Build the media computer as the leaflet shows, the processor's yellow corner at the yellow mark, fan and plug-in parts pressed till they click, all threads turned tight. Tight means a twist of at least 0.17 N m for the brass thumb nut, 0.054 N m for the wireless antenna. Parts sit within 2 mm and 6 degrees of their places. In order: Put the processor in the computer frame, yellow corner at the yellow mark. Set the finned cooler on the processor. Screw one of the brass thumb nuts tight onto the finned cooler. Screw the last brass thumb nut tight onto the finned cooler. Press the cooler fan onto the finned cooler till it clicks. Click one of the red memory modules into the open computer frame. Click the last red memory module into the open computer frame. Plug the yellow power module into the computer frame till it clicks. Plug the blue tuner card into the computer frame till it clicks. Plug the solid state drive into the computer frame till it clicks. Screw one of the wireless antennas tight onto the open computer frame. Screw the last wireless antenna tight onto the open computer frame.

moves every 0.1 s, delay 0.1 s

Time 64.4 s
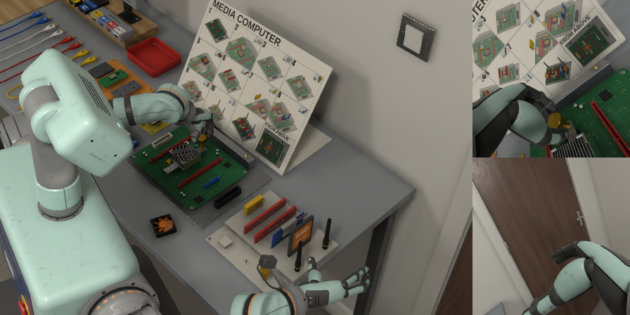C546 R548763437535535587594489467080t513490603i518589604m503590605e477799362 L482811569501600499450499413027t513481604i518441605m503441605e397775536

L500498499501441501500t499495500i500505500m500505500
L500498498501445501500m500505500
L500499497501466502500t501500500i500505500m500505500
L499499497501487502500t501501500i500505500m500505500
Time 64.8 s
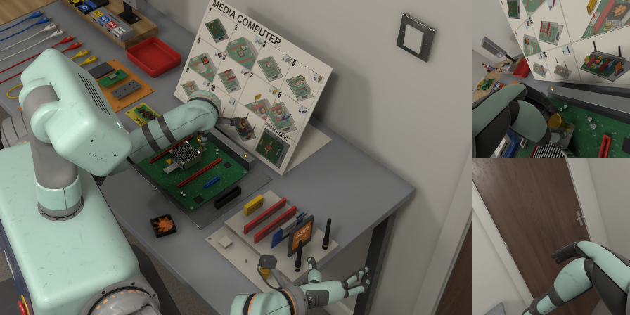C546 R548763437535535587594489467080t513490603i518589604m503590605e476799362 L482811570502600499524499403022t512479605i518445605m503445605e423789519

Lt501497499i499502499m500501499
L499499499500503501500t501491498i499504498m500502498
L500499499500523501500t501487497i499507497m500503498
L500498499501546500500e440482540
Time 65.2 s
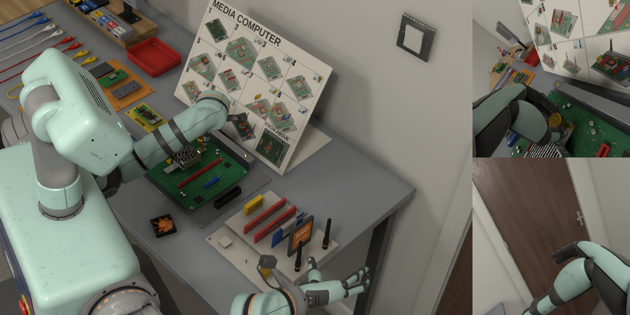C546 R548763437535534587594489467080t513490603i518589604m503590605e476799362 L482811569501600500542499409018t513477604i518446605m503447605e427790516

L499498499500557500500t500490497
L498499499499559501500t500489497m501504499
L498499499499559500500t499490497
L498499498500559500500
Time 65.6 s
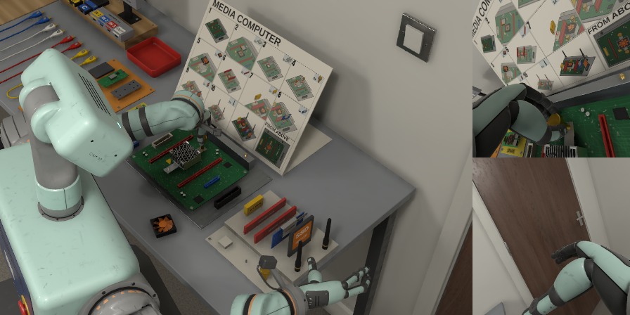C546 R548763437535534587594489467080t513490603i518589604m503590605e476799362 L482811569500600500477500403016t514476604i518448605m503447605e402779533

L499499499500559500500t498490497
L499499499499559500500
L498499500499558499500e500474516
L498499501500557499500
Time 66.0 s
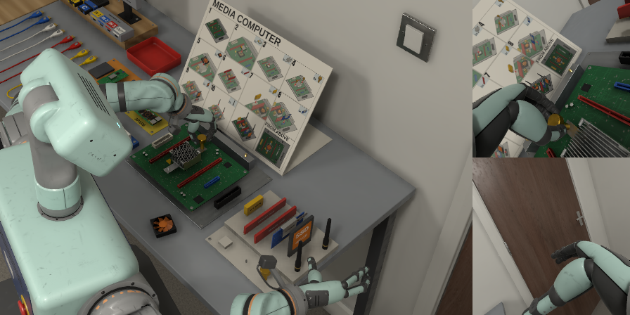C546 R548763437535534587594489467080t513490603i518589604m503590605e476799362 L482811568499600500406499467016t513476604i518448605m503447605e389761544

L499499501500558499500
L499499501499559500500
L500499500499559500500
L500499500500559500500
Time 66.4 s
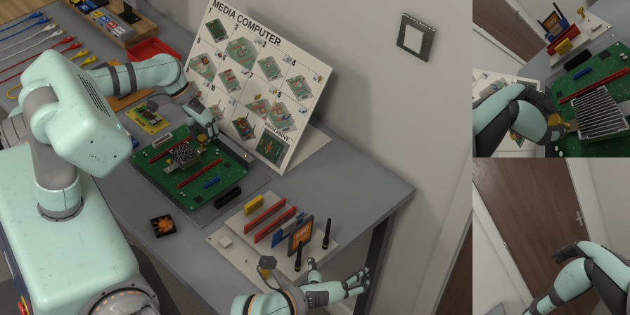C546 R548763437535534587594489467080t513490603i518589604m503590605e477799362 L481811569500600500414500551016t514476604i518447605m503447605e400759548

L500498500500559500500
L501498500500555500500
L501498499500535500500t497490497
L501498499501513500500
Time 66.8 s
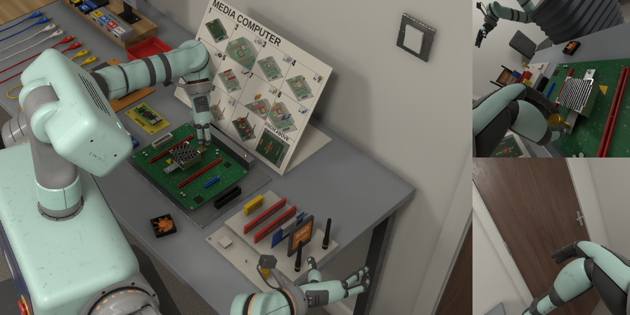C546 R548763437535535587594489467080t513490603i518589604m503590605e476799362 L481811569501600500472500596016t514476604i518447605m503447605e423756550

hold
L501498499500501500500
hold
hold
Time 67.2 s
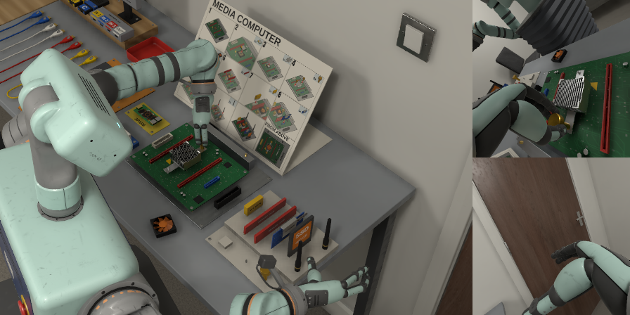C546 R548762437535534587594489467080t513490603i518589604m503590605e476799362 L481811569501600500493500600016t514476604i518447605m503447605e426755549

L500498499500500500500
hold
hold
hold
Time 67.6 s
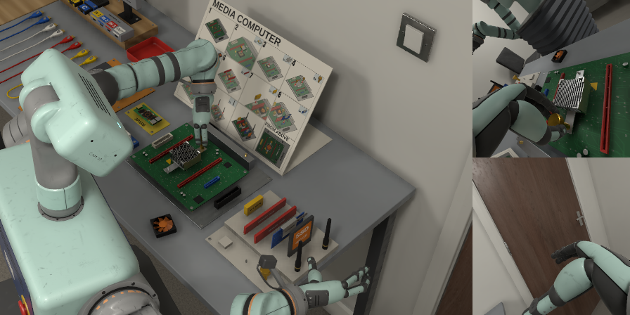C546 R548763437535534587594489467080t513490603i518589604m503590605e476799362 L481811569500600500493500600016t513476604i518447605m503446605e426755549

L500498499
hold
hold
hold
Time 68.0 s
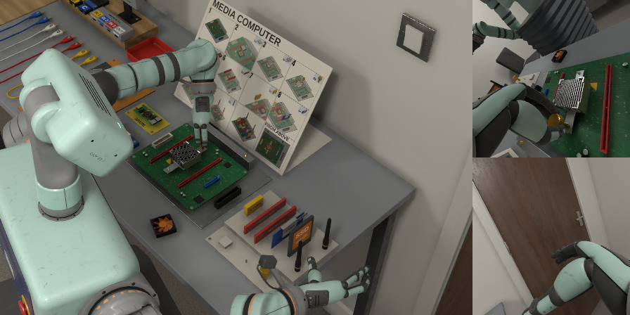C546 R548763437535534587594489467080t513490603i518589604m503590605e476799362 L481811569501600500493500600016t513476604i518447605m503446605e426755549

Lt497491498i500506499
L501498499500499500500t499496499i500503499m500502499
L502498498501495500500t501500500i500500499m500499500
L502499498501475500500t500501500i500499500
L501499499500454500500t500501500i500498500m500498500
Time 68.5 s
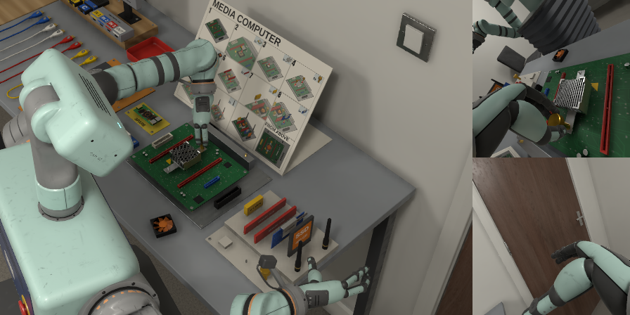C546 R548763437535534587594489467080t513490603i518589604m503590605e476799362 L481811569500600500491500600017t513476604i518447605m503446605e425755550

L500498499500445500500t499501499i500498500m500497500
L499498499500443499500t500502500i500498500m500497500
L499498499500442499500
L499498499500442499500t500501500i499498500m500498500
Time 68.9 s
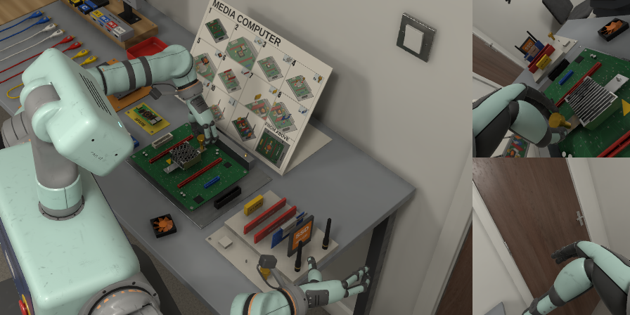C546 R548763437535534587594489467080t513490603i518589604m503590605e476799362 L482811569499600501423499564023t513479604i518444605m503443605e404758549

L500498499500443499500m500498500e466492495
L501498498500445499500
L501499498500446499500e490512491
L500499499500444499500i500499500
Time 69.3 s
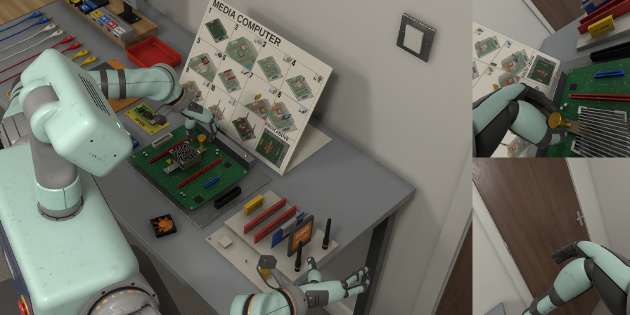C546 R548763437535534587594489467080t513490603i518589604m503590605e477799362 L481811569499600500400499493026t513480604i518442605m503441605e390755547

L500498500501442499500
L500497500501442500500
L500497499501442500500
L500497499501442501500t500499501m500502500
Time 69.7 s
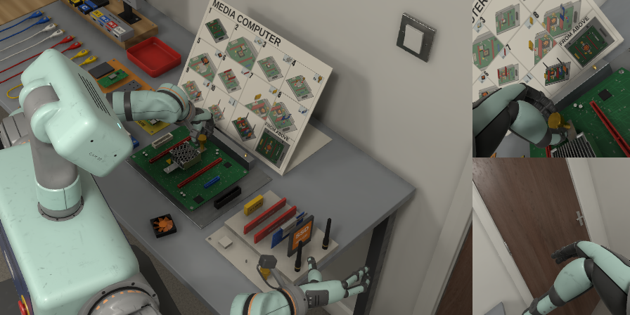C546 R548763437535535587594489467080t513490603i518589604m503590605e477799362 L482811569501600499448499415026t513480604i518442605m503441605e395769541

L500498500501441501500t500496501i500503501m500505500e563543461
L500498499501444502500m500505500
L499499497500464502500t500500499i500504500m500505500
L499500497500486502500i500506500m500505500
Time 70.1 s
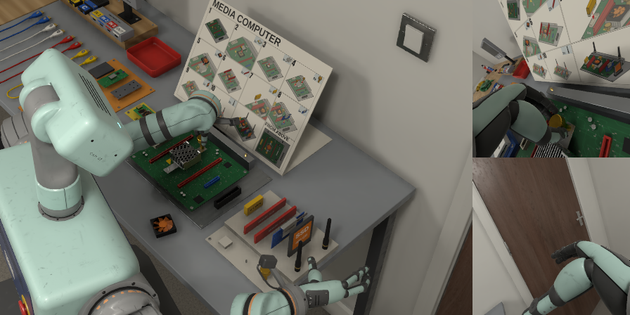C546 R548763437535535587594489467080t513490603i518589604m503590605e476799362 L482810570502600500532499405023t512480605i518443606m503444605e420786525

Lt500502500i500506500m500505500
L499499499500502501500t500498500i500501499m500501499
L500498499501522500500t501493499i500503498m500501498
L501498498501545500500t501488497i500506497m500502498
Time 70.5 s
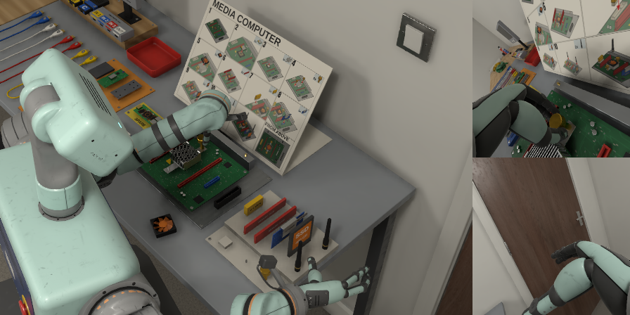C546 R548763437535534587594489467080t513490603i518589604m503590605e476799362 L482811570501600500544500410020t513480604i518447606m503448606e424787522

L499499498500556501500t501488497m500504499
L498499498499558501500i500506498
L498499498499559500500t499490498m501505499
L499499498499560500500t498490497
